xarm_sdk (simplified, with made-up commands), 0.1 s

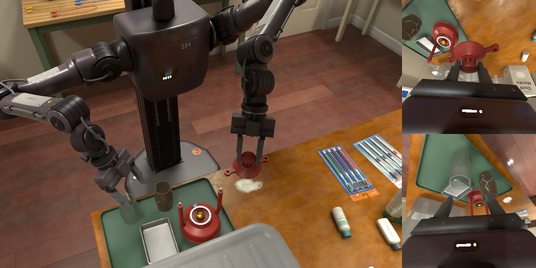R 441 -296 138, 40 32 -86, -62 79 1, 78. L 558 2 237, 40 -30 -87, 60 80 0, 40. Base. Camera 979 -384 915, -60 34 -72, 49 87 1
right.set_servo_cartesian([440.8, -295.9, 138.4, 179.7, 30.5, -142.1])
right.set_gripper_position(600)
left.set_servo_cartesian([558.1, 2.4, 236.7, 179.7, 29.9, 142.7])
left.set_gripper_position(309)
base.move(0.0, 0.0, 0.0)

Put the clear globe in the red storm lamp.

right.set_servo_cartesian([439.4, -314.8, 136.7, 180.1, 30.0, -142.0])
left.set_servo_cartesian([558.3, 3.5, 236.4, 179.8, 29.9, 142.7])
left.set_gripper_position(209)
base.move(0.2, 0.1, 0.0)
